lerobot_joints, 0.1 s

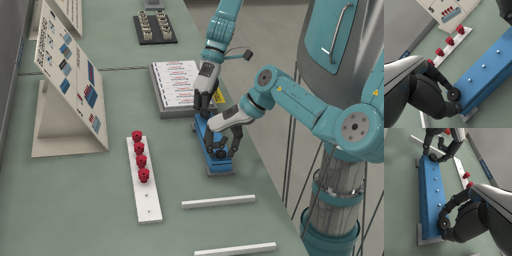R joints 41 48 -82 106 37 -35 18, 364 -133 55, 0 0 -100, 62 79 0, 5, tips 2 32 124, 25 60 125, 6 44 69. L joints 30 26 -76 107 -2 -76 73, 364 58 57, 0 0 -100, -99 10 0, 17, tips 15 -25 124, 15 -69 125, 7 -43 75. Torso joints 478. Base. Camera 645 1083 805, -17 -82 -54, -98 18 3
{"right_j1.pos": 41.2, "right_j2.pos": 47.7, "right_j3.pos": -82.3, "right_j4.pos": 105.9, "right_j5.pos": 36.8, "right_j6.pos": -35.5, "right_j7.pos": 18.2, "right_grip.pos": 5, "right_thumb_x.pos": 2.2, "right_thumb_y.pos": 32.2, "right_thumb_z.pos": 124.1, "right_index_x.pos": 25.3, "right_index_y.pos": 60.1, "right_index_z.pos": 124.9, "right_middle_x.pos": 6.4, "right_middle_y.pos": 43.6, "right_middle_z.pos": 68.9, "left_j1.pos": 30.0, "left_j2.pos": 25.9, "left_j3.pos": -76.3, "left_j4.pos": 106.8, "left_j5.pos": -2.0, "left_j6.pos": -76.2, "left_j7.pos": 73.3, "left_grip.pos": 17, "left_thumb_x.pos": 14.9, "left_thumb_y.pos": -24.5, "left_thumb_z.pos": 124.4, "left_index_x.pos": 15.1, "left_index_y.pos": -69.3, "left_index_z.pos": 125.3, "left_middle_x.pos": 6.6, "left_middle_y.pos": -43.1, "left_middle_z.pos": 74.5, "t1.pos": 477.6, "forward.pos": 0.0, "left.pos": 0.0, "turn_left.pos": 0.0}

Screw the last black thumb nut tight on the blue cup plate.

{"right_j1.pos": 41.2, "right_j2.pos": 47.6, "right_j3.pos": -82.3, "right_j4.pos": 105.8, "right_j5.pos": 36.7, "right_j6.pos": -35.6, "right_j7.pos": 18.3, "right_grip.pos": 0, "right_thumb_x.pos": 15.8, "right_thumb_y.pos": 39.7, "right_thumb_z.pos": 122.1, "right_index_x.pos": 19.3, "right_index_y.pos": 53.7, "right_index_z.pos": 121.9, "right_middle_x.pos": 6.3, "right_middle_y.pos": 43.6, "right_middle_z.pos": 68.1, "left_j1.pos": 30.0, "left_j2.pos": 25.9, "left_j3.pos": -76.3, "left_j4.pos": 106.7, "left_j5.pos": -1.9, "left_j6.pos": -76.2, "left_j7.pos": 73.3, "left_grip.pos": 17, "left_thumb_x.pos": 15.7, "left_thumb_y.pos": -24.3, "left_thumb_z.pos": 124.3, "left_index_x.pos": 15.6, "left_index_y.pos": -68.9, "left_index_z.pos": 125.3, "left_middle_x.pos": 6.6, "left_middle_y.pos": -43.2, "left_middle_z.pos": 74.7, "t1.pos": 477.5, "forward.pos": 0.0, "left.pos": -0.1, "turn_left.pos": 0.0}
